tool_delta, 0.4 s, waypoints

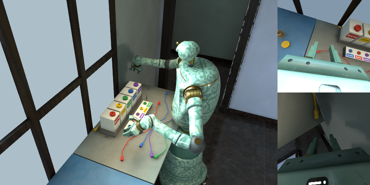R -7 1191 2019, -8 87 48, -81 -33 48, 38. L -64 1082 1081, -69 68 25, 35 0 94, 38. Base. Camera 1346, 1 58 81, 100 -1 0

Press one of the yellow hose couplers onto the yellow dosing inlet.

R548493575523493490500 L500500500500500500500 B500500500
